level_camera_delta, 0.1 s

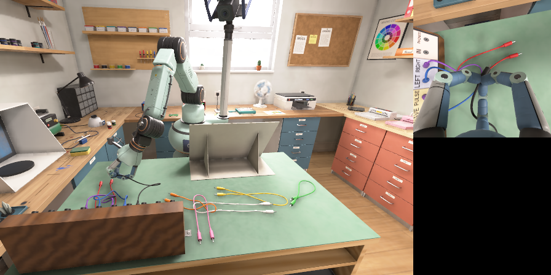R -358 421 625, -61 78 -10, 38 41 83, 2, tips 0 -10 132, 5 3 130, -8 6 132. Base. Camera 1339, 0 38 93, 100 -1 0

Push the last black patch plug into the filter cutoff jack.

R498482491476534495498t500503497i497498498m506495496 B500500500
